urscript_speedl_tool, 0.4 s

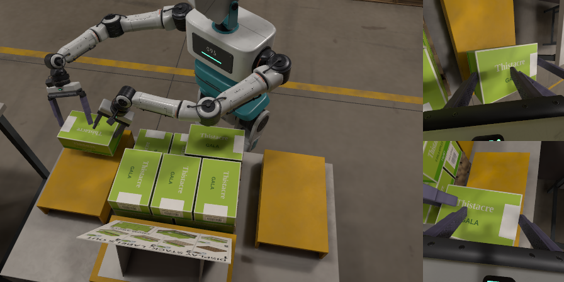R -563 1111 856, 16 84 -51, -97 24 10, 128. L -427 1110 815, -51 86 5, -85 -51 13, 81. Base. Camera 2068, 1 82 57, 100 -1 0

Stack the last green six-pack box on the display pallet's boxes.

speedl(in_tool([0.102, -0.117, -0.165, 0.01, 0.00, -0.01]), a=5) # right
rq_move(1) # right
speedl(in_tool([0.008, 0.075, -0.213, -0.01, 0.00, 0.01]), a=5) # left
rq_move(101) # left
set_base([0.000, 0.000, 0.000])
